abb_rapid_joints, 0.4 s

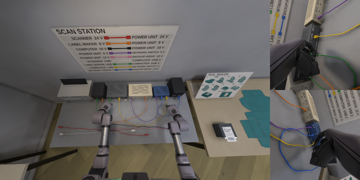R joints -21 9 100 11 -26 -40, 401 -335 89, 37 -34 -86, 84 52 15, 10, tips 16 28 108, 22 64 110, 5 43 74, -11 40 66, -27 38 60. L joints -14 -5 101 -2 -46 -46, 411 265 88, 20 40 -90, -82 56 7, 10, tips 15 -29 108, 22 -64 109, 5 -44 74, -11 -40 66, -27 -38 59. Torso joints 604. Base. Head 0 66. Camera 219 0 934, 41 0 -91, 0 -100 0
T_ROB_R: MoveAbsJ [-20.6,8.9,100.2,10.8,-26.4,-39.8], vmax, fine, tool0;
T_ROB_R: g_MoveTo 10.4;
T_ROB_R: Set_thumb [15.7,28.5,108.2];
T_ROB_R: Set_index [22.5,64.3,109.7];
T_ROB_R: Set_middle [5.0,43.4,73.9];
T_ROB_R: Set_ring [-11.3,39.7,65.9];
T_ROB_R: Set_little [-27.0,37.6,59.6];
T_ROB_L: MoveAbsJ [-13.5,-5.0,100.5,-2.2,-46.2,-46.0], vmax, fine, tool0;
T_ROB_L: g_MoveTo 9.7;
T_ROB_L: Set_thumb [15.4,-29.2,108.4];
T_ROB_L: Set_index [22.5,-64.3,109.3];
T_ROB_L: Set_middle [5.0,-43.6,74.1];
T_ROB_L: Set_ring [-11.3,-39.8,66.2];
T_ROB_L: Set_little [-27.2,-38.1,59.1];
Set_torso [604.3];
Set_base [0.0,0.0,0.0];
Set_head [-0.1,66.0];

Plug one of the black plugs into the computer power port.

T_ROB_R: MoveAbsJ [-26.0,0.1,96.1,-42.4,-27.8,20.0], vmax, fine, tool0;
T_ROB_R: g_MoveTo 10.3;
T_ROB_R: Set_thumb [15.8,28.4,108.2];
T_ROB_R: Set_index [22.3,64.1,109.1];
T_ROB_R: Set_middle [5.0,43.4,73.2];
T_ROB_R: Set_ring [-11.6,40.4,65.3];
T_ROB_R: Set_little [-27.1,37.6,59.7];
T_ROB_L: MoveAbsJ [-16.0,-5.2,96.2,-32.1,-48.6,-8.0], vmax, fine, tool0;
T_ROB_L: g_MoveTo 9.6;
T_ROB_L: Set_thumb [15.5,-29.9,108.3];
T_ROB_L: Set_index [22.3,-63.9,109.2];
T_ROB_L: Set_middle [5.0,-43.6,74.2];
T_ROB_L: Set_ring [-11.4,-39.7,66.2];
T_ROB_L: Set_little [-27.5,-38.2,58.6];
